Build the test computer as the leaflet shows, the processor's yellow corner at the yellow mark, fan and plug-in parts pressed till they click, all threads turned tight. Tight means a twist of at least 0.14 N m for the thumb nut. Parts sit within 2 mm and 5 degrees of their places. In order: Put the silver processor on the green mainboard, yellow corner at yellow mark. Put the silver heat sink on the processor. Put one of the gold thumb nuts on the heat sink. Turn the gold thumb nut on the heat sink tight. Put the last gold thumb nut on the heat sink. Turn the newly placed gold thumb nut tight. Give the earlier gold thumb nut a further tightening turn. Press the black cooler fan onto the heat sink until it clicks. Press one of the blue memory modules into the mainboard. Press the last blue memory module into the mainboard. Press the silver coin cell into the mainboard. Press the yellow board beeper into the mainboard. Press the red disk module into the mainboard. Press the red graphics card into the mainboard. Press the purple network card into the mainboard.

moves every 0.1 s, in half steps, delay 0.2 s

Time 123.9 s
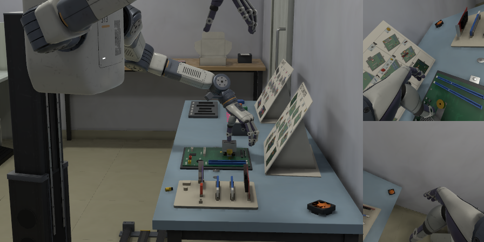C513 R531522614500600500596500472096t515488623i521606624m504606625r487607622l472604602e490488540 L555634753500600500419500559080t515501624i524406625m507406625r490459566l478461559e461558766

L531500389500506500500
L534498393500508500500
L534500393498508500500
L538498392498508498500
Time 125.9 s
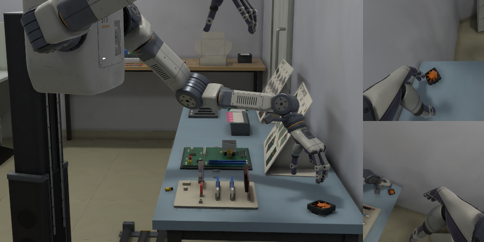C513 R531522614500600500596500472096t515488623i521606624m504606625r487607622l472604602e490488540 L595633651499600500435500576080t515501624i524406625m507406625r490459566l478461559e511580711

L519538459
L508536483
L501520496
hold
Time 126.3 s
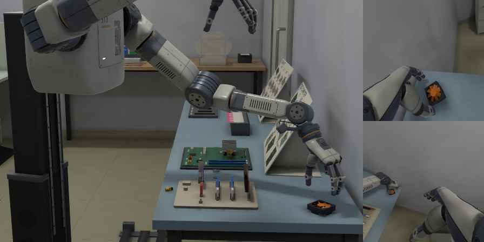C513 R532522614500600500596500472096t515488623i521606624m504606625r487607622l472604602e490488540 L602638637500600500437500578080t515501624i524406625m507406625r490459566l478461559e518576695

hold
hold
L500504500
L500518502
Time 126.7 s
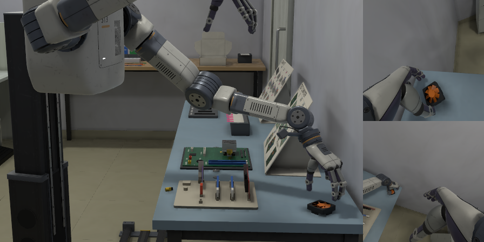C513 R531522614500600500596500472096t515488623i521606624m504606625r487607622l472604602e490488540 L602640636500600500437500578080t515501624i524406625m507406625r490459566l478461559e518577693

L500536502
L500544502
L500544500t500495500i500505500m500505500
L500536500
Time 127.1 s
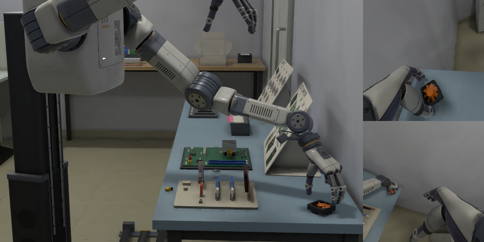C513 R531522614500600500596500472096t515488623i521606624m504606625r487607622l472604602e490488540 L602645637500600500437500578080t515501624i524406625m507406625r490459566l478461559e518577692

L500526500t500495500i500505500m500505500
L500514500t500495500i500505500m500505500
Li500505500m500505500
Lt500496500i500505500m500505500
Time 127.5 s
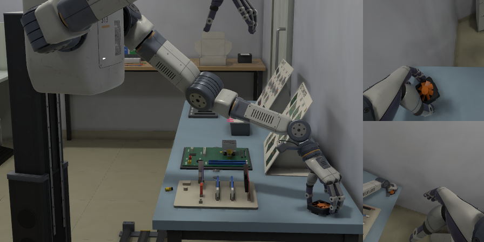C513 R532522614500600500596500472096t515488623i521606624m504606625r487607622l472604602e490488540 L602651637500600500437500578070t515496624i524411625m507411625r490459566l478461559e518576688

L500500500t500496500i500505500m500505500
Lt500496500i500505500m500505500
Lt500496500i500505500m500505500
Lt500501500i499500500m500501500
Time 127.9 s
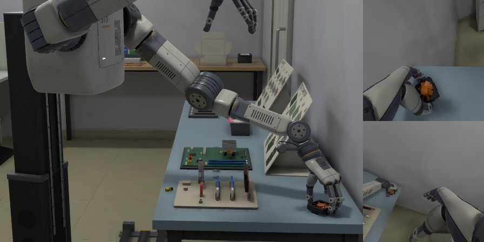C513 R531522614500600500596500472096t515488623i521606624m504606625r487607622l472604602e490488540 L602651637500600500437500578059t515491624i524417625m506417625r490459566l478461559e518576687

Lt500492500i499503500m500502500
Lt501484499i499506500m500506499r500500497l501499498
Lt501478497i500510499m500509498
Ll501499497
Lt501479497i499512498m499512497r500500497l501500498
Ll501500498
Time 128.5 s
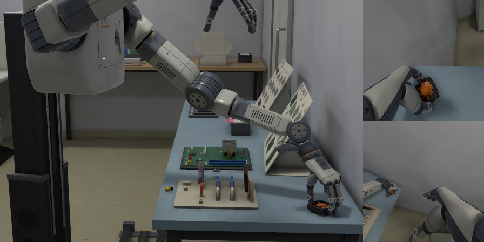C513 R531522614500600500596500472096t515488623i521606624m504606625r487607622l472604602e490488540 L602651637500600500437500578055t515488624i524419626m507419625r490459563l479460558e518576687

Lm499511498r500500497l500500498
L500496500r500500497l500500498
L502476500
L500450502r500499497l500499498
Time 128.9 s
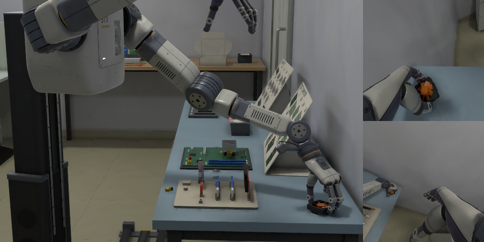C513 R531522614500600500596500472096t515488623i521606624m504606625r487607622l472604602e490488540 L602651637500600500437500578054t515489624i523420625m506419625r490459560l479460555e518576687

L497422510500498500500
L489412526500496500500
L477428558500490500500i500511499r500499498l500499498
L465456585500486502500
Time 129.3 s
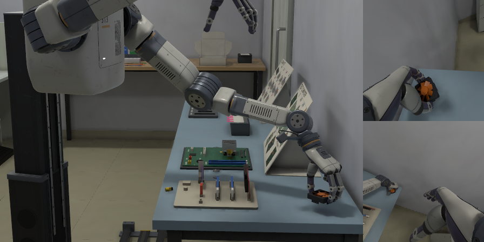C513 R532522614500600500596500472096t515488623i521606624m504606625r487607622l472604602e490488540 L602641638501600500436500577054t515489624i523420625m506419625r490459557l478459553e517577693

L456482605500482502500
L456490609498482502500
L456494609498482500500
L456494609500482500500
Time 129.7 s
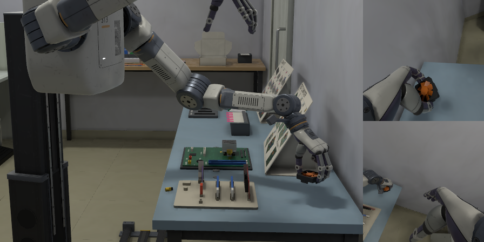C513 R532522614500600500596500472096t515488623i521606624m504606625r487607622l472604602e490488540 L595633654501600500429500571054t515489624i524420625m506419625r490458556l478458551e510581711

L454494607500482500500
L456494609500480502500
L456494609500480502500
L456496609500482502500
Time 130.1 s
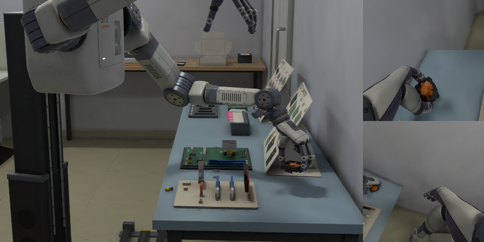C513 R531522614500600500596500472096t515488623i521606624m504606625r487607622l472604602e490488540 L587632674501600500421501562054t515489624i524420625m506419625r490458556l478458551e499581729

L456496607500482500500
L456494607500482500500
L456494607500482500500
L456494609500482500500
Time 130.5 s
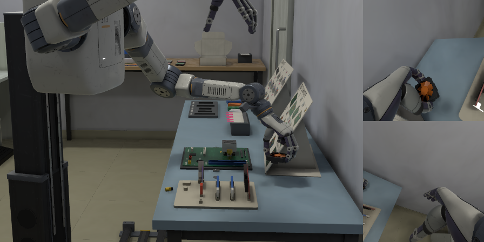C513 R532522614500600500596500472096t515488623i521606624m504606625r487607622l472604602e490488540 L578631695501600500414501551054t515489624i524420625m506419625r490458556l478458551e486577744

L456496609500482502500
L456494609500480502500
L454494609500480502500
L454494607500482500500
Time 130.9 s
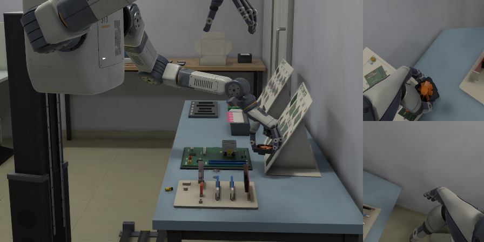C513 R531522614500600500596500472096t515488623i521606624m504606625r487607622l472604602e490488540 L569629716500600500408500540054t515489624i524420625m506419625r490458556l478458551e474568757

L456494609502482500500
L456494607502482500500
L456496607500482500500
L456496607500482502500
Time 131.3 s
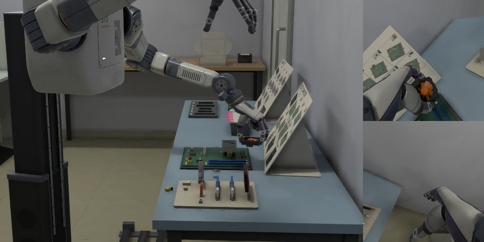C513 R531522614500600500596500472096t515488623i521606624m504606625r487607622l472604602e490488540 L561628737501600500404501528054t515489624i524420625m506419625r490458556l478458551e463558766

L456496609500480502500
L456496607500480502500
L457504603500482500500
L462514592502484500500
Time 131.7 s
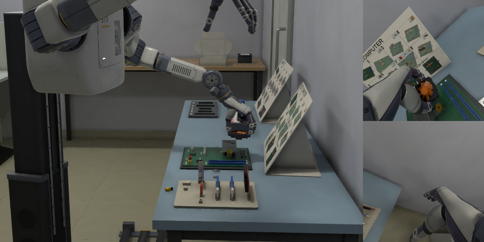C513 R532522614500600500596500472096t515488623i521606624m504606625r487607622l472604602e490488540 L552627758500600499401500515054t515489624i524420625m506419625r490458556l478458551e453553769

L474530564502490500500
L486536532500494500500
L497528510500498500500
hold
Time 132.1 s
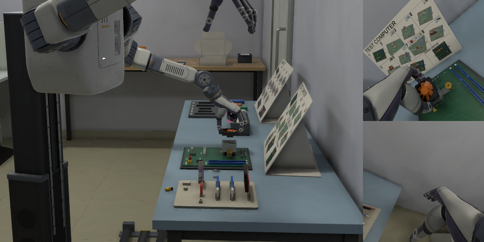C513 R531522614500600500596500472096t515488623i521606624m504606625r487607622l472604602e490488540 L546631773500600500400500507054t515489624i524420625m506419625r490458556l478458551e446553768

hold
hold
Lt500479497r500499500
hold
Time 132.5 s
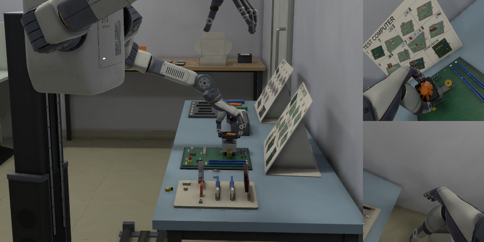C513 R532522614500600500596500472096t515488623i521606624m504606625r487607622l472604602e490488540 L546633774500600500400500506054t515489624i524420625m506419625r490458556l478458551e446555767

hold
L500512500
L498522500500498502500
L498524502
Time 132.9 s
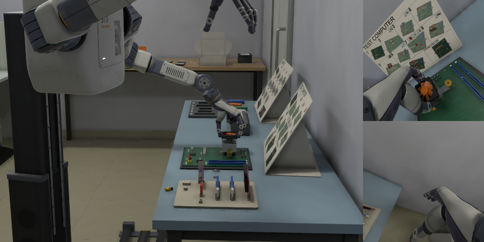C513 R532522614500600500596500472096t515488623i521606624m504606625r487607622l472604602e490488540 L546633774500600500400500506054t514489624i524420625m506419625r490457556l478458551e446555767

L500516502e506500499
hold
hold
hold
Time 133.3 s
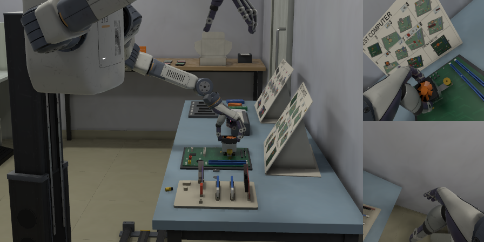C513 R531522614500600500596500472096t515488623i521606624m504606625r487607622l472604602e490488540 L545637774500600500400500505054t515489624i524420625m506419625r490457556l478458551e447556767

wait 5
L500500502
hold
hold
L500506502t502475496i498514498m500513497
L500512502t503464491i498519497m500518495
L498516502t503462491i498520497m500519495
L498520502t503461490m499519495
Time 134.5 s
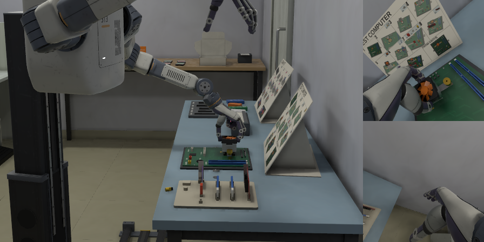C513 R531522614500600500596500472096t515488623i521606624m504606625r487607622l472604602e490487540 L545637774500600500400500505054t515489624i524420625m506419625r490457556l478458551e448556767

L498524502
L498528502
hold
hold
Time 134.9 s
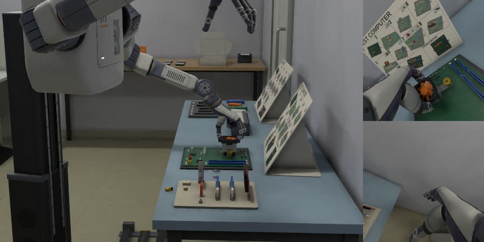C513 R531522613501600500596499472096t515488623i521606624m504606625r487607622l472604602e490487540 L546638774500600500400500505053t515489624i524421625m507421625r490457556l478458551e448557767

hold
L496516503
L496508503
L496502503
L498494502
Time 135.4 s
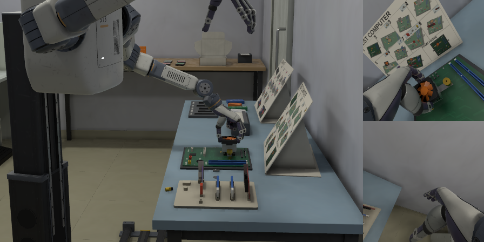C513 R531522613501600500596499472096t515488623i521606624m504606625r487607622l472604602e490488540 L546638774500600500400500505053t515489624i523421625m506421624r490457556l478458551e449557767

hold
hold
Li498520496
hold
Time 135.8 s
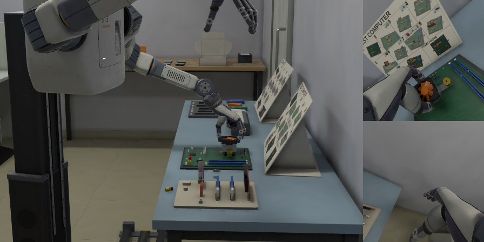C513 R532522614500600500596500472096t515488623i521606624m504606625r487607622l472604602e490488540 L546638774500600500400500505053t515489624i524421626m506420625r490457556l478458551e448556767

hold
L498498502t501480497i499510499m500510498
L498500502t500499500i501500500m500501500
Lt500502500i500498500m500498500
Lt500504500i500496500m500496500
Lt500510500i499490500m500490500r500501502l500501501
Lt500508500i500489500m499489500r500503503l501503503
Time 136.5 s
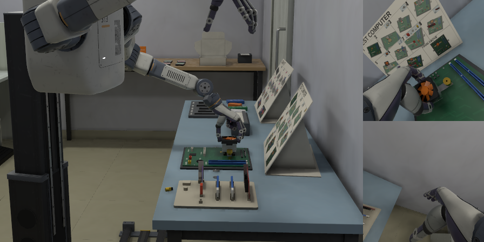C513 R531522614500600500596500472096t515488623i521606624m504606625r487607622l472604602e490487540 L545638774500600500400500505058t516491624i524418626m507418625r490457556l478458551e448556767

Lt500503500i500495500m499495500r500502506l501502505
Lr500501504
Lt500498500i500502500m500502500r500500503l500500502
L500486498t499488500i500510500m500511500r500500505l500500504
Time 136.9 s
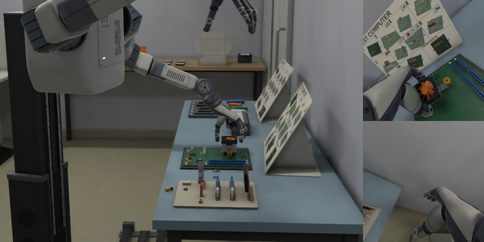C513 R531522614500600500596500472096t515488623i521606624m504606625r487607622l472604602e490487540 L545638775500600500400500505074t515498624i524409626m506409625r490460560l479461555e448556767

L499462496t500488500i500511500m500512500
L499444476500500498500t500488500i500511500m500512500
L497442444499500496500t500502500i500507500m500501500
L492460412499500494500t500488499i500506499m500506499r500500499l501500500
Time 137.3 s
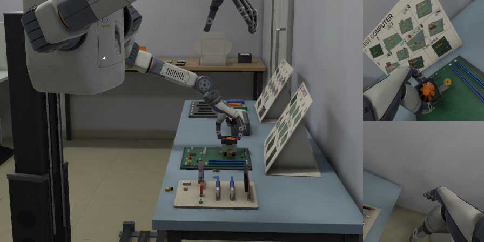C513 R532522614500600500596500472096t515488623i521606624m504606625r487607622l472604602e490488540 L545633774500600500400500505054t515488624i524419626m506419625r490460566l478461559e447555767

L492480394499500492500t502474494i499512497m500513496r500500497l501500497
L493496386499502490500t500491500i500510500m500511500r500500501l500500501
L493502384499502490500t500493501i500510501m500510501r500500501l500500501
L493502386499500490500t499500501i500500501m500500501r500500501l500500501
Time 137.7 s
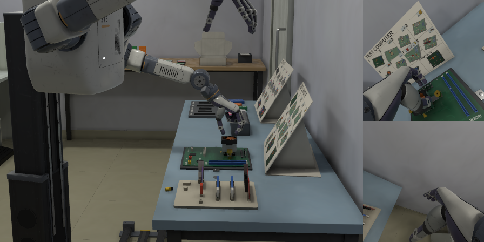C513 R531522614500600500596500472096t515488623i521606624m504606625r487607622l472604602e490488540 L544627757504600500400504505025t516470622i523430624m506430623r490460564l479461558e440555766

L493502384499500492500t502479494i499509497m500509497r500500497l500500498
L492502382499500492500t500499500i500502500m500501500r499500500l500500501
L493502384499502492500t501491497i500508498m500507498r500500499l500500499
L493502384499500490500t498509503i501498501m500499502r500500502l500500502
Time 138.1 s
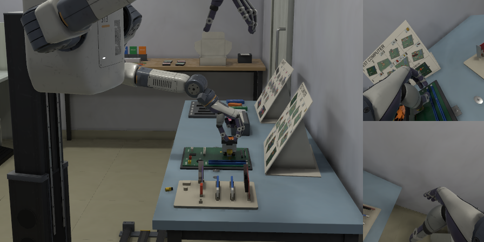C513 R531522614500600500596500472096t515488623i521606624m504606625r487607622l472604602e490487540 L543627735510599499401510505009t516461621i523438624m506437623r490460564l479461558e435568758

L493502384499500490500t500496499i500501499m500502499r501500500l501500500
L491502384499500492500t499508503i500496502m500497502r500500501l500500501
L491502384499502492500t500496499i500502500m500502499r500500499l500500499
L493502384499502492500t499506502i500499501m500498502r499500501l500500501
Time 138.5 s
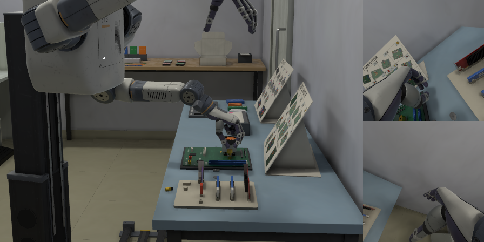C513 R532522614500600500596500472096t515488623i521606624m504606625r487607622l472604602e490487540 L542627712517599499402517505009t516463622i523439624m506439624r491460565l479461559e432581744

L493502384499502490500m500499501r500500501
L493508388499500492500r500500501
L492516394499500492500e491534414
L495528414499500494500e499520450
